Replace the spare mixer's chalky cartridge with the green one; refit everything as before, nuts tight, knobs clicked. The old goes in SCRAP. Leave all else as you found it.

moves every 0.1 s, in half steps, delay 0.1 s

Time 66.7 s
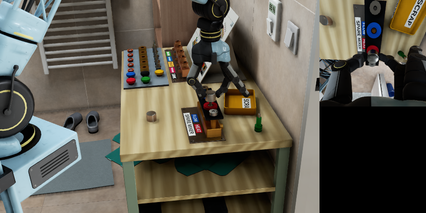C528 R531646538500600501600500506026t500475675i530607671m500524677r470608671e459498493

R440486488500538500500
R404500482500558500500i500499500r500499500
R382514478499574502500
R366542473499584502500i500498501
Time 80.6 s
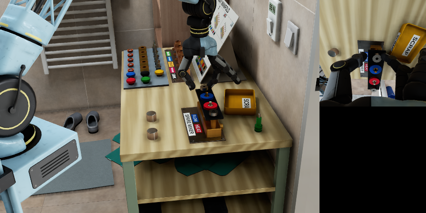C528 R524654571500600500600500507039t500472676i530624657m500534679r470624657e460509511

R564502485m500495499
R548504457m500499500
R526500442
R536498437
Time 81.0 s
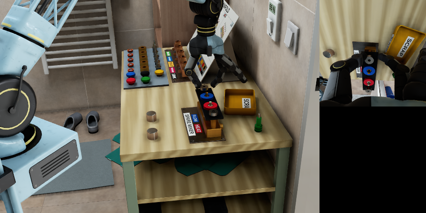C528 R531654570499600500600501507032t500470676i530624657m500525678r470624657e464511511

R524498452t500505499m500501500
R472498478t500508499
R434498514t500506499
R450500542
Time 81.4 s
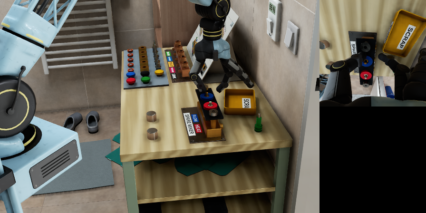C528 R533654561499600500600501507032t500471676i530624657m500526678r470624657e464508506

R473502556t500500499
R464502561t500499500
R479498547m500494499
R530498521m500490498
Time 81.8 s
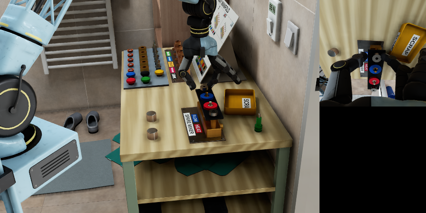C528 R524654570500600500600500506038t500473675i530624657m500534679r470624657e460508511

R564502485
R549502455m500499500
R528500442
R538498438
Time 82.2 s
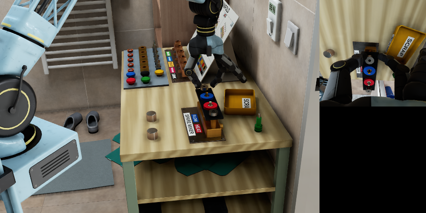C528 R531654570499600500600501507031t500470676i530624657m500525678r470624657e463511511

R524500452m500501500
R472498478t500508498
R436498513t500506499
R451500541t500503499
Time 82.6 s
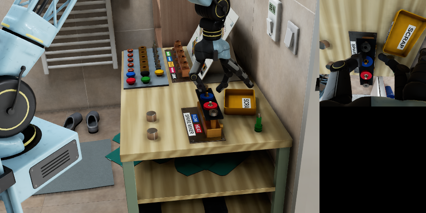C528 R533654561499600501600501507032t500470676i530624657m500526678r470624657e464508506

R473502556t500500501
R464500561t500499500
R478498549m500495499
R530500521t500499500m500490498
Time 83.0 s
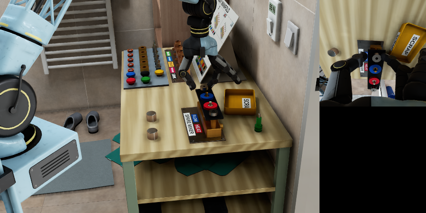C528 R524654570500600500600500506038t500472676i530624657m500534679r470624657e459508511

R564502485m500495499
R549502455m500499500
R528498442e521490463
R536498437
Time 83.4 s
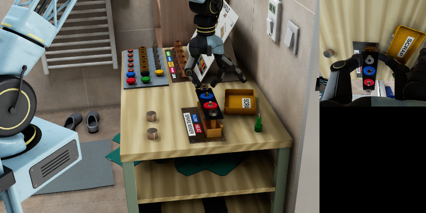C528 R531654570499600500600501507032t500470676i530624657m500525678r470624657e463511511

R524500452t500505499
R470500479t500508498
R436498515
R450498542
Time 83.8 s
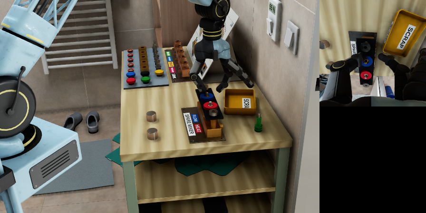C528 R532654561499600500600501507032t500471676i530624657m500526678r470624657e464508505

R472500558t500500501
R464502561t500499501
R479500547m500494499
R530500521t500499500m500490498
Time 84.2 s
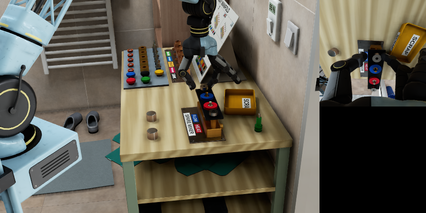C528 R524654570500600500600500506038t500472676i530624657m500534680r470624657e460508510

R564502485
R548502457m500499500
R528498442
R538498438
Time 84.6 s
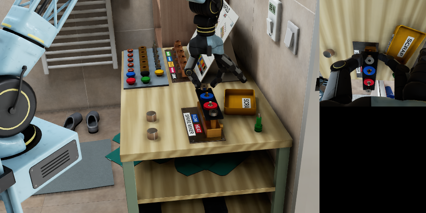C528 R531654570499600500600501507032t500470676i530624657m500525678r470624657e464511510

R524500452t500505499m500501500
R470500479t500508498
R434498514
R450498542t500502500
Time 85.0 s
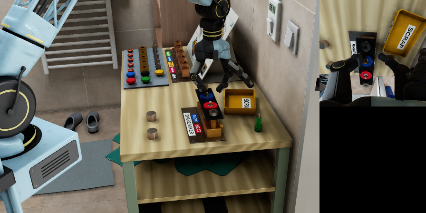C528 R533654561499600500600501507032t500471676i530624657m500526678r470624657e464508506

R475500557t500499500
R464502561
R473500545m500494499
R514500519m500491498
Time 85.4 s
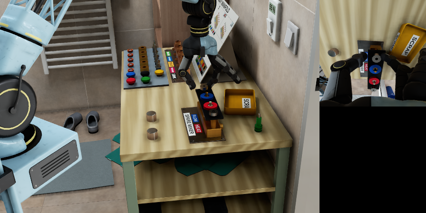C528 R524654571500600500600500507038t500472676i530624657m500533679r470624657e459508511

R545500490m500496499
R536500469m500499500
R512498466m500501500
R504498474
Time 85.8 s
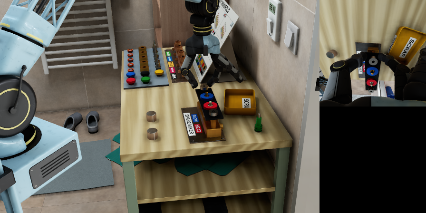C528 R528654571500600500600500507031t500471676i530624657m500525678r470624657e462510511

R503500486
hold
hold
hold
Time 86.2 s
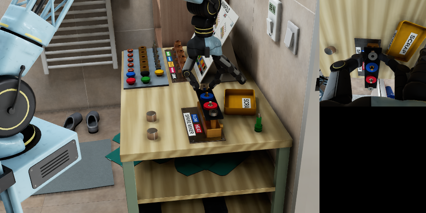C528 R529654567500600500600500507032t500471676i530624657m500526678r470624657e462509509

Rt500501500m500499500
R501500498t500504500m500496500
hold
Rt500504500m500496500
Rt500501500m500499500
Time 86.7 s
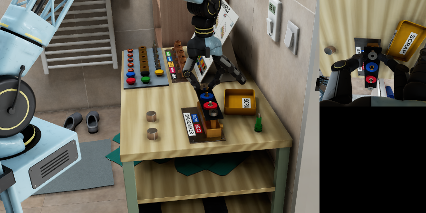C528 R529654567500600500600500507026t500474676i530624657m500523678r470624657e462509509

Rt500504499i500498502m500494498r500498502
R500496500t500508498i500493506m500488496r500494505
Rt500511496m500483494r500493506
R500494500i500492506m500485495r500492506
R500496500t500511496i500492506m500484494r500492506
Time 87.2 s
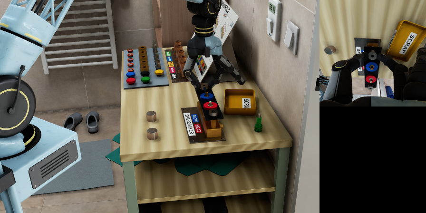C528 R529653567500600500600500507021t500476675i530620661m500520677r470620661e462509509

R500496500i500492506r500492506
Ri500492505m500484495r500492505
Ri500492505r500492505
Ri500492505r500492505
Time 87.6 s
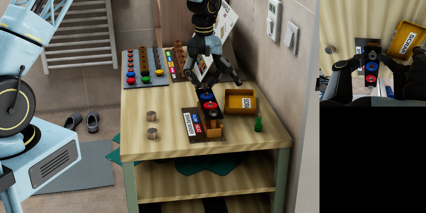C528 R529653567500600500600500507020t500477675i530611668m500520677r470611667e462509509

R500498500i500492505r500492505
R498484499i500492505r500492505
R494468504500498500500i500494503r500492504
R475468520500486500500
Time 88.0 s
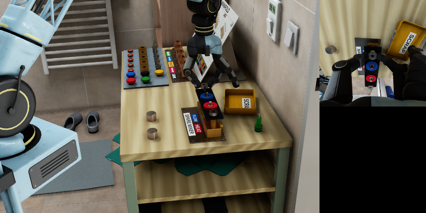C528 R529652567500600500600500507020t500477675i530601674m500520678r470602673e461508508

R454486539500470500500
R432528554500458500500i500497501r500497501
R424566560500454500500
R436596552500462500500
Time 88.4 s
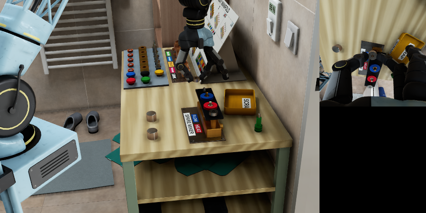C528 R521649574500600500597500525020t500477675i530597675m500520678r470596676e458507509

R454604538500472500500
R477590519
R493566506
R500536500
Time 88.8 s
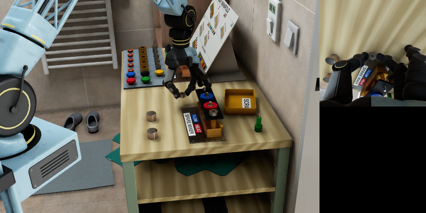C528 R510670582499600499589501545020t500477675i530595676m500520678r470594676e461516519

R501520498
R500508500
hold
R500500500
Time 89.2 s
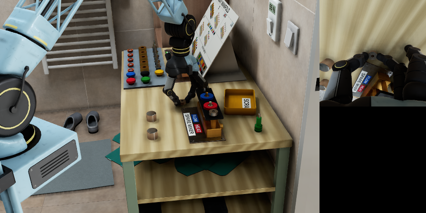C528 R510675582500600500590500544020t500477675i530595676m500520678r470594676e463519521

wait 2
R500500500500498500500t500505498m500492497
Rt500499500m500499500
Rm500501500
hold
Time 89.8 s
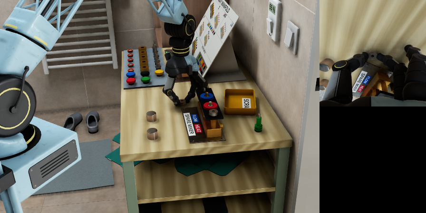C528 R510675582500600500589500545022t500475675i530595676m500521678r470594676e463519521

Rt500499500m500501500
Rm500501500
Rt500495500i500502499m500505500r500502499
R500496500t500493500i500515492m500508500r500515492
R500476500t500495500i500517491m500506500r500520489
R502450494500504500500t500498500i500516490m500503500r500520488e491470475
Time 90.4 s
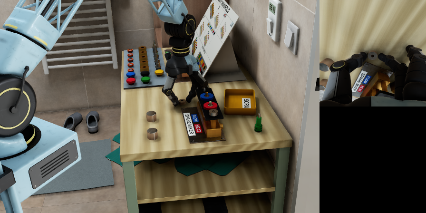C528 R510675582500600500589500545034t500470675i530602673m500527678r470601673e463519521

R510418476500516500500i500516489r500517488
R519398447500530500500i500513490r500512491
R531394413500550500500i500510492
R541408385500568500500r500504497
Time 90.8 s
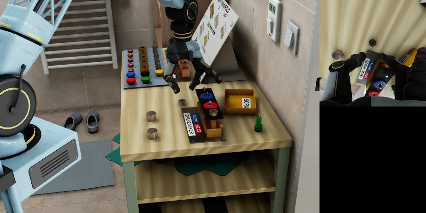C528 R513657575500600500595500531036t500469675i530622660m500529678r470622659e459510513

R551442365499582502500i500503497r500501499
R555474354499588502500i500504496
R555494354499588502500r500501499
R550500363499582502500i500505496r500502498
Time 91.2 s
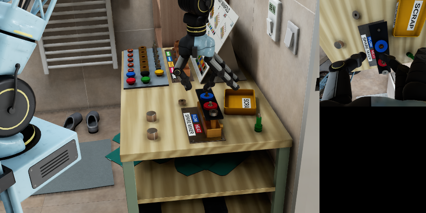C528 R523646547500600501596500473036t500469675i530621660m500529678r470623659e453498500

R542506387497568501500
R531516413497552501500i500503497
R520528452498530499500
R508536480498512499500r500503497
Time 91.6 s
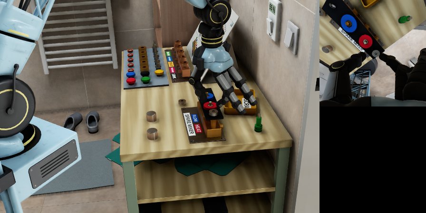C528 R531648525500600501574501433036t500469675i530625657m500529678r470623659e455496494

R502530496498502499500
R499520502
R498510499
hold
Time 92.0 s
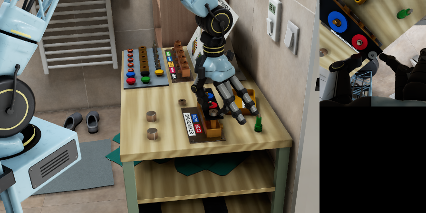C528 R532654524500600500573500431036t500469675i530625657m500529678r470622659e458499496

hold
hold
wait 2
R500502500t500503500m500497500r500502498
R500504500500498500500t500504500m500495500
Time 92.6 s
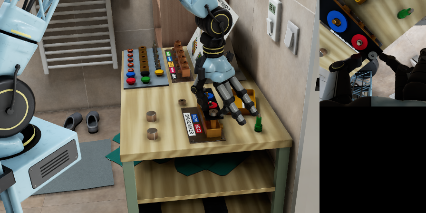C528 R532654524500600500573500431036t500469675i530625657m500529678r470622659e458499496

hold
R500500500500498500500t500504500m500495500r500503497
Rt500504500m500495500
R500500500500498500500t500504500
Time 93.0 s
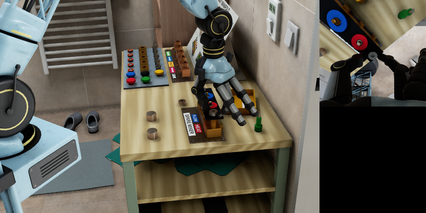C528 R532655524500600500574500432027t500473675i530625657m500524678r470621660e458499497

Rt500501500m500497499
R500500500500496500500t500505498i500495504m500490496r500501499
R500500500500482500500t500509496i500493506m500483493r500497502
R500500500500466500500t500511496i500493506m500481492r500493505
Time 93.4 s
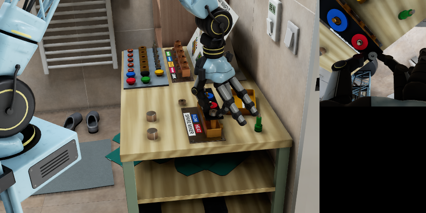C528 R532655524500600500575500434024t500475675i530623658m500522678r470620661e459499496

R500498500500442500500t500511496i500492506m500480492r500493506
R500496500500422500500t500511496i500492506m500480492r500495503
R502496501500410500500i500492506r500498501
R500496500500416500500i500492505r500497502
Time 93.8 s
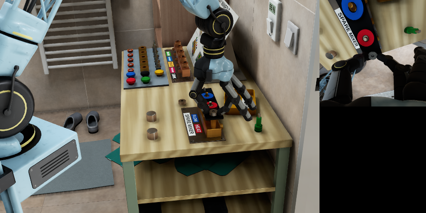C528 R532655524500600500597500474022t500476675i530614666m500521677r470610669e461499492

R500496500500446500500i500492505r500493504
Rt500512496i500492505m500479492
R499498502i500492505r500496502
Ri500492505r500496502
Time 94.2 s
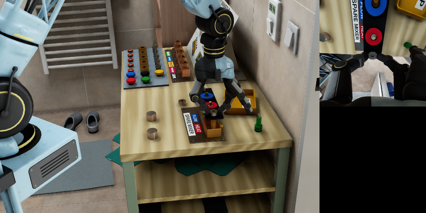C528 R532655524500600500600500507022t500476675i530605672m500521677r470603673e464499488

Ri500494503r500496502
hold
Rt500509497i500499500m500484494
Rt500503499i500502499m500495498r500501499
Rt500499500m500501500r500503499
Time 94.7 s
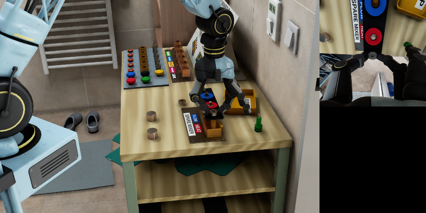C528 R532655524500600500600500506023t500476675i530598675m500522678r470600674e464499488

Rr500503499
Rt500499500
Rt500499500m500500499
R499498497t500498500m500501500
R500498485
R500498474t500499500
R495498470t500501500i500503498m500501500r500502498
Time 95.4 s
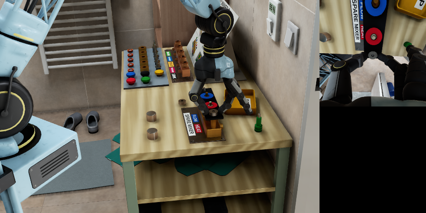C528 R532654523500600500600500506027t500473675i530599675m500524678r470602673e463498488

R487498479t500500501i500514492m500502500r500511493
R485502511t500499500i500516490r500517488
R484506545i500516489
R473504560t500499500i500512491r500511491
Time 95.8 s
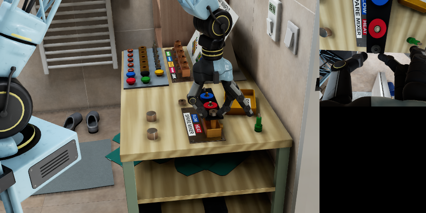C528 R530654520500600500600500506029t500473676i530610669m500525678r470611668e462497486

R464498557i500509493r500507494
R502494533m500492499
R552498504m500490498e533518494
R561504471502500501500i500501499m500497499r500502499e539514479
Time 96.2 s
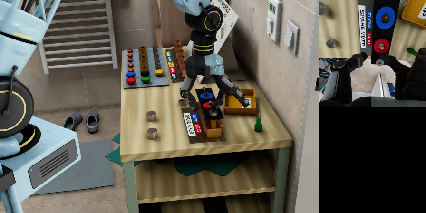C528 R526654530500600500600500506033t500472675i530622659m500528678r470622659e460498491

R535506447i500501499m500499500r500502499
R526498442i500501499m500501500
R537498442i500502498
R502498464t500506499i500503497
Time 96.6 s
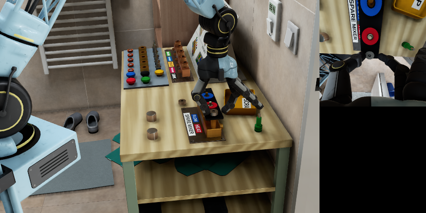C528 R535654522500600500600500506035t500467677i530622659m500525678r470624657e466499486

R448498496t500507499r500501499
R438500531t500503500r500502498
R464504552t500501500i500504496
R471504560t500499500
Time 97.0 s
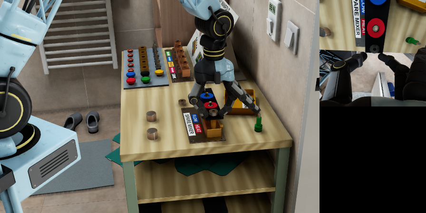C528 R530654520500600501600500506030t500472676i530622660m500526678r470623659e463497485

R463498558m500497500
R501496535m500492499
R554498505i500503497m500491499r500503497
R562504469m500497500
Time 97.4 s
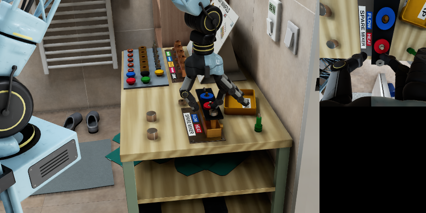C528 R526654531501600500600499506033t500472676i530622659m500528678r470623659e461498490

R535506447i500504496m500500499
R527498440m500501500
R538496440t500504499
R499496465t500507499i500503497
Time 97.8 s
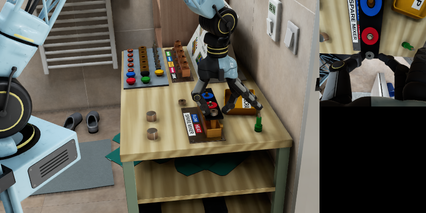C528 R535654522499600500600501506036t500466677i530621660m500525678r470622659e466499487

R448498496t500508498
R438500531t500503500
R464504552t500501500
R471504560t500499500i500503497
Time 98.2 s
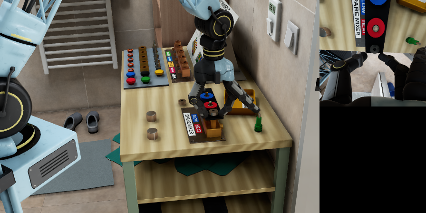C528 R530654520500600501600500506030t500473676i530621661m500526678r470622659e463497485

R464498557t500499500
R502496533m500492498
R554498505i500503497m500490498
R562504469m500497499
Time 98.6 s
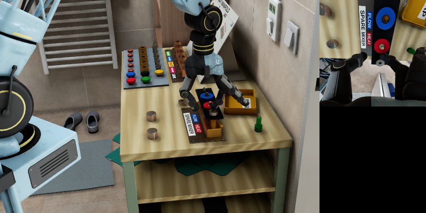C528 R526654531501600500600499506033t500472676i530619662m500528678r470622659e460498491

R535506447i500503497
R527498440i500503497m500501500
R537496442i500503497
R501498466t500506499i500503497
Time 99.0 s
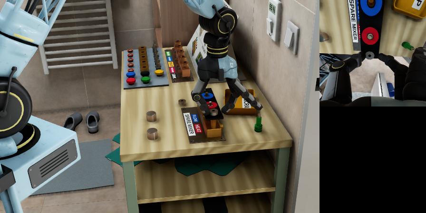C528 R535654522499600500600500506035t500466677i530617663m500525678r470622659e466499487

R448498496t500507499i500504496
R439500529t500503499i500505496
R464502550t500501500i500506495
R473504560
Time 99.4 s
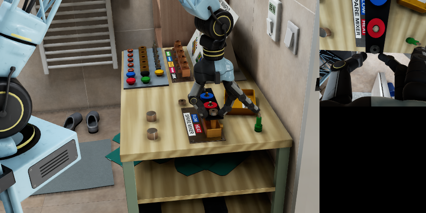C528 R530654520500600501600500506030t500472676i530616665m500526678r470622659e462497485

R463498558t500499500i500505496
R501496535i500505496m500492499
R553498502m500491498e534520496
R562504469i500504497m500497500
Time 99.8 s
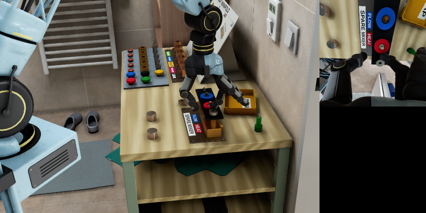C528 R526654531501600500600499506033t500472676i530621660m500528678r470622659e460498491

R536504448m500499500
R526498441m500501500
R537498442t500504499m500501500
R499498465t500507499
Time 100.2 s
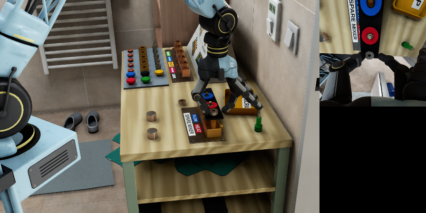C528 R535654522500600500600500506036t500466677i530624658m500525678r470622659e466499486

R447498493t500508499
R442498504t500503500
Rt500501500
R501502498t500499500
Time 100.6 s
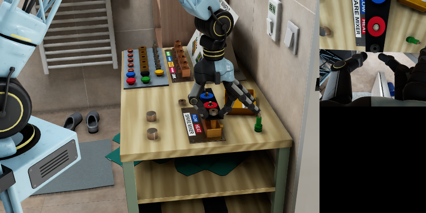C528 R530654518500600501600500506030t500473676i530625657m500526678r470622659e463496484

R500500500
hold
hold
R496502526
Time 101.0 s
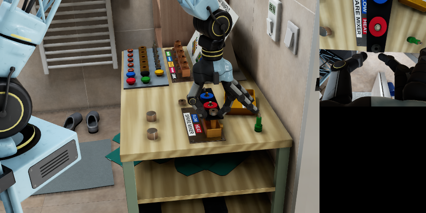C528 R530654518500600500600500506030t500472676i530625657m500526678r470622659e463496484

R488502551
R472502564
R464498557
R502498533m500492498
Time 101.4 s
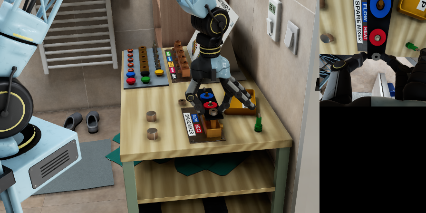C528 R528654526500600500600500506038t500472676i530625657m500533679r470622659e462497488

R552498504m500491498
R560502470m500497500
R535502447m500500501
R527498440
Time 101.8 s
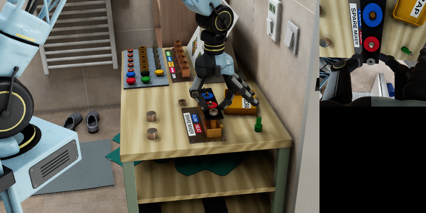C528 R534654528500600500600500506030t500472676i530625657m500525678r470622659e464500489

R538498440m500501500
R501500466t500506499
R448498496t500507499
R438498531t500503500
